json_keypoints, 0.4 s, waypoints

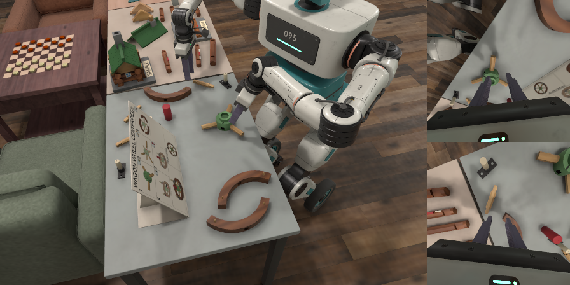R 274 -404 85, 0 0 -100, 80 59 0, 39. L 317 -56 117, 13 -33 -94, 93 37 0, 45. Base. Camera 852 521 910, -38 -52 -77, -77 64 -5
{"right": {"points": [274.0, -404.5, 205.3, 250.5, -421.6, 85.2, 297.9, -386.6, 85.4]}, "left": {"points": [301.8, -16.7, 229.3, 347.2, -44.3, 116.9, 287.2, -68.3, 117.1]}, "base": [0.0, 0.0, 0.000]}

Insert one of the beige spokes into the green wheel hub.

{"right": {"points": [236.8, -428.3, 159.7, 209.3, -440.0, 39.8, 263.3, -416.3, 39.6]}, "left": {"points": [296.9, -30.0, 172.7, 334.0, -79.4, 64.8, 269.6, -85.0, 64.6]}, "base": [0.1, -0.1, 0.000]}
